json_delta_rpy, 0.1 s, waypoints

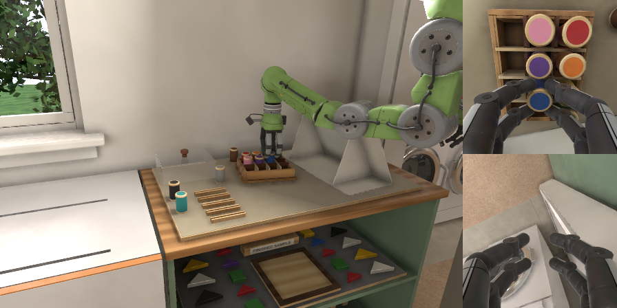R 708 -52 81, 22 20 -96, -27 95 14, 24, tips 18 -20 147, 18 20 147, -18 20 147, -18 -20 147. L 333 600 92, 1 -1 -100, 90 43 1, 10, tips 18 13 146, 18 -13 147, -18 -14 146, -18 13 147. Base. Camera -746 435 494, 90 26 -35, 28 -96 1

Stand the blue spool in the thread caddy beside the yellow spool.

{"right": {"position": {"x": 0.4, "y": 0.2, "z": -0.3}, "rotation": {"roll": 0.1, "pitch": 0.7, "yaw": -0.1}, "thumb": {"thumb_x": 0.0, "thumb_y": -0.5, "thumb_z": -0.5}, "index": {"index_x": 0.0, "index_y": 0.3, "index_z": 0.1}, "middle": {"middle_x": 0.0, "middle_y": 0.3, "middle_z": 0.1}, "ring": {"ring_x": 0.0, "ring_y": -0.3, "ring_z": 0.1}}, "left": {"position": {"x": 0.6, "y": -0.3, "z": -12.2}, "rotation": {"roll": 0.4, "pitch": 0.7, "yaw": 0.2}, "grip": 0.00, "thumb": {"thumb_x": -0.4, "thumb_y": -3.0, "thumb_z": -1.2}, "index": {"index_x": -1.0, "index_y": 5.0, "index_z": -2.0}, "middle": {"middle_x": -1.0, "middle_y": 4.0, "middle_z": -2.0}, "ring": {"ring_x": -1.0, "ring_y": -5.0, "ring_z": -2.0}}, "base": {"forward": -0.1, "left": 0.1, "turn_left": 0.0}}
